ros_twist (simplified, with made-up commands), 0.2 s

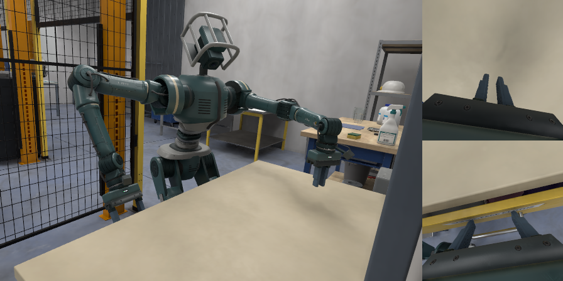R 324 -483 93, 56 12 -82, 21 -98 0, 80. L 623 89 224, -1 0 -100, -35 -94 0, 18. Base. Camera 1024 -820 568, -72 65 -24, 66 75 8

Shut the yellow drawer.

right_twist: {linear: {x: 0.020, y: 0.004, z: 0.000}, angular: {x: 0.00, y: 0.00, z: 0.00}}
right_gripper: {position: 0.080}
left_twist: {linear: {x: 0.000, y: 0.000, z: 0.000}, angular: {x: 0.00, y: 0.00, z: 0.00}}
left_gripper: {position: 0.018}
cmd_vel: {linear: {x: 0.000, y: 0.000}, angular: {z: 0.00}}
